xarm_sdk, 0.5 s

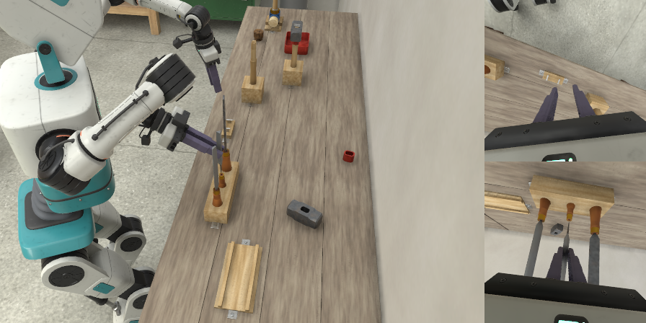R 437 -126 972, 75 -43 -50, 50 87 0, 14. L 544 219 957, 18 0 -98, 1 100 0, 39. Base. Camera 175 -1013 1813, 26 68 -69, 93 -36 0
right.set_servo_cartesian([437.4, -126.2, 971.7, 179.5, 60.0, 149.9])
right.set_gripper_position(91)
left.set_servo_cartesian([543.5, 219.3, 957.3, -179.9, 10.1, 179.6])
left.set_gripper_position(258)
base.move(0.0, 0.0, 0.0)

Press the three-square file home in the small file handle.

right.set_servo_cartesian([437.7, -126.9, 956.0, 179.1, 60.2, 149.1])
right.set_gripper_position(54)
left.set_servo_cartesian([543.5, 219.4, 957.3, -179.8, 10.1, 179.6])
base.move(0.2, 0.1, 0.0)
